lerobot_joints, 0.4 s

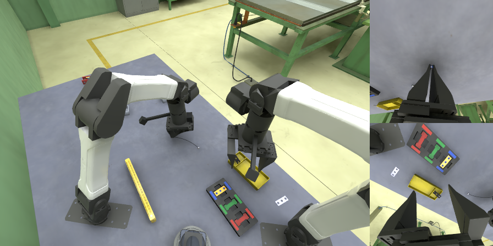R joints 41 -4 105 81 90 43, 202 -136 138, -2 -2 -100, 2 100 -2, 75. L joints 33 25 95 57 84 -53, 374 118 25, -1 -13 -99, 100 8 -2, 6. Camera -83 9 642, 65 8 -76, 12 -99 0
{"right_j1.pos": 41.2, "right_j2.pos": -3.9, "right_j3.pos": 104.7, "right_j4.pos": 80.6, "right_j5.pos": 90.0, "right_j6.pos": 42.6, "right_grip.pos": 100, "left_j1.pos": 32.6, "left_j2.pos": 25.2, "left_j3.pos": 94.8, "left_j4.pos": 56.6, "left_j5.pos": 83.6, "left_j6.pos": -52.7, "left_grip.pos": 8}

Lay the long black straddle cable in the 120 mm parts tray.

{"right_j1.pos": 41.2, "right_j2.pos": -3.9, "right_j3.pos": 104.7, "right_j4.pos": 80.6, "right_j5.pos": 90.0, "right_j6.pos": 42.6, "right_grip.pos": 100, "left_j1.pos": 25.5, "left_j2.pos": 15.7, "left_j3.pos": 86.7, "left_j4.pos": 64.3, "left_j5.pos": 82.5, "left_j6.pos": -54.8, "left_grip.pos": 2}
